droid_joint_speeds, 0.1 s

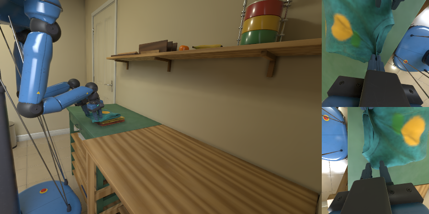R joints -10 -19 130 6 -93 -89, 368 -141 73, 29 16 -94, 94 16 31, 24. L joints -43 -11 124 -6 -94 -45, 352 -3 81, 32 -15 -94, -95 -9 -31, 3. Torso joints 697. Base. Camera -145 -1106 397, 76 61 -21, 64 -76 8

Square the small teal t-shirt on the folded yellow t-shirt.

[-0.02, 0.04, 0.13, -0.01, -0.17, 0.04, 0.74, 0.00, 0.00, 0.00, 0.00, 0.00, 0.00, 0.97, 0.000, 0.000, 0.000, 0.00]
